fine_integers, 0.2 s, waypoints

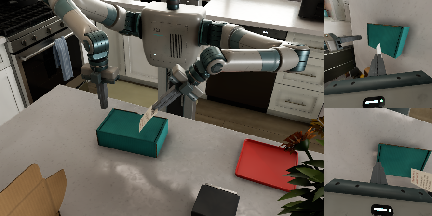R 620 -110 147, 0 0 -100, 0 100 0, 0. L 639 110 199, 21 -67 -71, -21 68 -70, 0. Base. Camera 1457 385 808, -78 -24 -58, -30 95 1
62020,-11043,14711,-48,31415,-60,0,63949,11028,19867,-4287,27691,-11383,0,0,0,0

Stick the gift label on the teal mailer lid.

62027,-11058,14665,-50,31414,-58,0,62614,4674,19006,-1659,28579,-11833,0,7,0,2
